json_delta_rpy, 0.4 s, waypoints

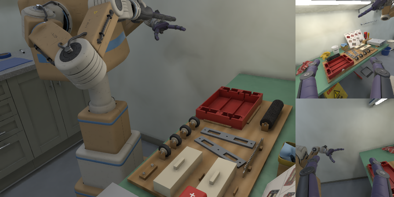R 295 34 1293, 18 97 -17, 91 -23 -35, 126, tips 0 -74 146, 0 74 147. L 260 324 1150, 68 -72 -18, -74 -66 -15, 126, tips 0 75 146, 0 -74 147. Base. Camera 619 -893 1409, -35 83 -43, 93 35 -9

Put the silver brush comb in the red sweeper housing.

{"right": {"position": {"x": -0.2, "y": 2.6, "z": -0.1}, "rotation": {"roll": -0.1, "pitch": 0.0, "yaw": 0.0}}, "left": {"position": {"x": 0.1, "y": 2.2, "z": -0.8}, "rotation": {"roll": -0.1, "pitch": 0.0, "yaw": 0.0}}, "base": {"forward": 49.2, "left": 84.2, "turn_left": 10.5}}
